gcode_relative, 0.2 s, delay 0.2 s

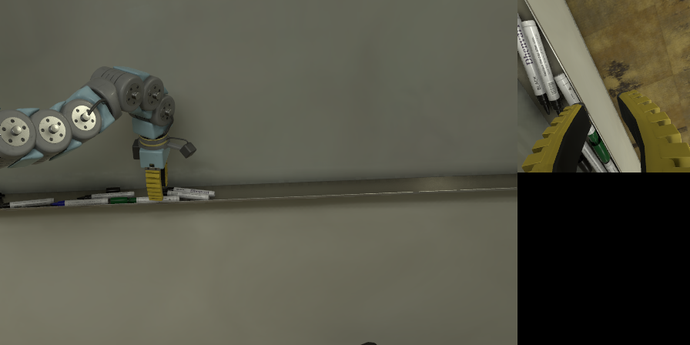R 493 -384 67, -1 1 -100, -99 15 1, 33. Base. Camera -844 -523 1041, 82 -6 -57, -7 -100 0

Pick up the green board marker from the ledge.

G91 G1 X11.2 Y6.8 Z-4.8 A-0.1 B0.4 C1.9 S31.7
